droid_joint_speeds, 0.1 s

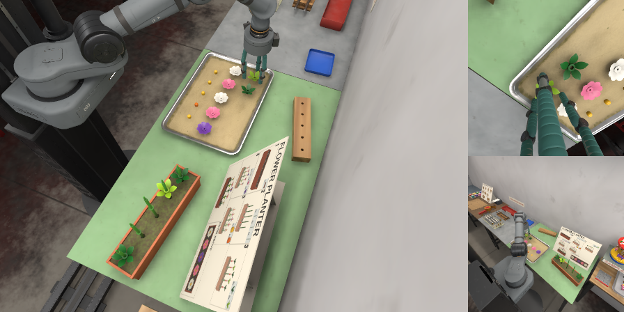R joints -38 -10 66 64 -15 58 33, 506 454 26, 0 1 -100, -2 -100 -1, 63. Torso joints 778. Base. Camera 715 -353 871, -15 45 -88, 93 37 3

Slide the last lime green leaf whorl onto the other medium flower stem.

[0.00, 0.00, -0.01, 0.02, 0.00, -0.01, 0.00, 0.70, 0.000, 0.000, 0.000, 0.00]
